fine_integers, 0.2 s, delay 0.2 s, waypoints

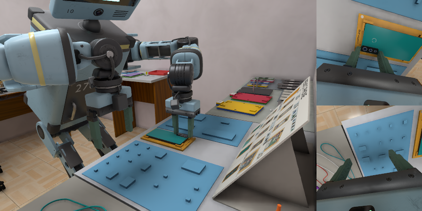R 468 -229 865, 0 0 -100, 0 100 0, 100. L 530 30 779, 0 2 -100, -100 -1 0, 46. Base. Camera 855 -558 1098, -56 77 -31, 82 58 -5
46758,-22865,86477,-6,-31413,-55,9954,52999,3047,77939,-22163,22049,234,4637,0,0,0

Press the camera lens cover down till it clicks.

46769,-22826,86519,15,-31418,-40,9954,53032,2459,78493,-22135,22121,144,0,3,-21,6
